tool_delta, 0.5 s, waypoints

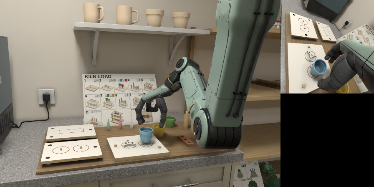R 55 304 899, -2 100 1, -90 -2 43, 67, tips 19 13 149, 31 99 150, 8 99 150, -14 48 80. Base. Camera 426, 1 20 98, 100 -4 0

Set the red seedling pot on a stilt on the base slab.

R362360510502500509499t500500500i500499500m500500500r500500500 B500500500
